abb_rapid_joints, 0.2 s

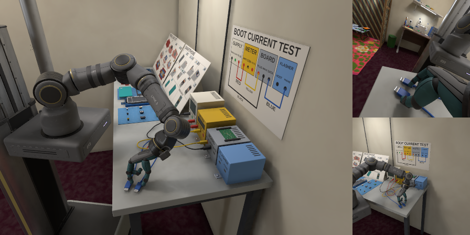R joints 152 -74 114 85 33 88 153, 396 -174 20, -5 -35 -94, -99 14 0, 15, tips 12 20 104, 13 59 105, 5 36 62. Torso joints 519. Base. Camera 566 -667 541, -9 87 -49, 99 11 2
MoveAbsJ [152.1,-74.4,114.4,85.2,33.3,87.7,152.9], vmax, fine, tool0;
g_MoveTo 15.3;
Set_thumb [12.5,19.7,104.4];
Set_index [12.9,58.7,105.4];
Set_middle [5.3,36.4,62.3];
Set_torso [518.7];
Set_base [0.0,0.0,0.0];

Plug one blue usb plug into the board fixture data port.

MoveAbsJ [153.1,-74.9,114.3,83.3,33.3,88.6,153.1], vmax, fine, tool0;
g_MoveTo 16.1;
Set_thumb [12.5,19.0,104.6];
Set_index [12.8,59.1,105.4];
Set_middle [5.3,36.4,62.4];
